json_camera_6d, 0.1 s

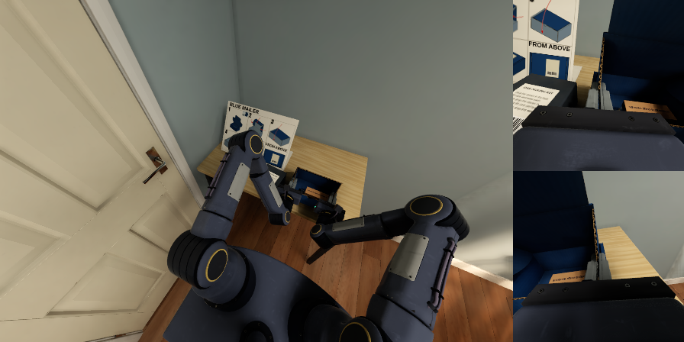R 350 113 779, 48 -57 67, 87 41 -28, 2. L 183 48 832, 41 -59 69, 91 30 -28, 2. Base. Camera 784, 0 -62 -79
{"right": {"position": [0.350, 0.113, 0.779], "rotation": [0.119, -0.713, -0.691, 0.868, 0.413, -0.276], "gripper": 0.002}, "left": {"position": [0.183, 0.048, 0.832], "rotation": [0.041, -0.745, -0.666, 0.909, 0.305, -0.284], "gripper": 0.002}, "base": [0.000, 0.000, 0.000]}

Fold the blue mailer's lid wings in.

{"right": {"position": [0.350, 0.114, 0.780], "rotation": [0.116, -0.717, -0.687, 0.869, 0.408, -0.279], "gripper": 0.022}, "left": {"position": [0.183, 0.048, 0.831], "rotation": [0.042, -0.745, -0.665, 0.909, 0.305, -0.284], "gripper": 0.000}, "base": [0.000, 0.000, 0.000]}
